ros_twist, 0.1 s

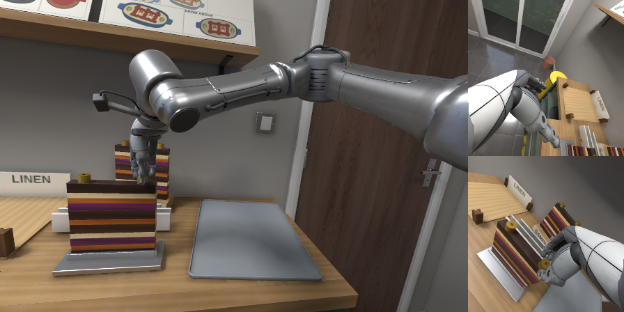R 673 -124 214, -1 -1 -100, 95 -31 0, 28, tips 15 29 134, 25 72 135, 6 73 135, -12 73 132. L 574 228 371, 64 -49 -59, -36 -87 33, 104, tips 9 10 133, 25 -112 135, 7 -113 135, -11 -113 131. Base. Camera 195 89 386, 66 -72 -21, -72 -69 9

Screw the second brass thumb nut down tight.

right_twist: {linear: {x: 0.006, y: 0.000, z: -0.003}, angular: {x: -0.01, y: 0.01, z: 0.07}}
right_gripper: {position: 0.027}
right_thumb: {thumb_x: 0.000, thumb_y: 0.000, thumb_z: 0.000}
right_index: {index_x: 0.000, index_y: 0.000, index_z: 0.000}
right_middle: {middle_x: 0.000, middle_y: 0.000, middle_z: 0.000}
right_ring: {ring_x: 0.000, ring_y: 0.000, ring_z: 0.000}
left_twist: {linear: {x: 0.000, y: 0.000, z: 0.000}, angular: {x: 0.00, y: 0.00, z: 0.00}}
left_gripper: {position: 0.104}
left_thumb: {thumb_x: 0.000, thumb_y: 0.000, thumb_z: 0.000}
left_index: {index_x: 0.000, index_y: 0.000, index_z: 0.000}
left_middle: {middle_x: 0.000, middle_y: 0.000, middle_z: 0.000}
left_ring: {ring_x: 0.000, ring_y: 0.000, ring_z: 0.000}
cmd_vel: {linear: {x: 0.000, y: 0.000}, angular: {z: 0.00}}
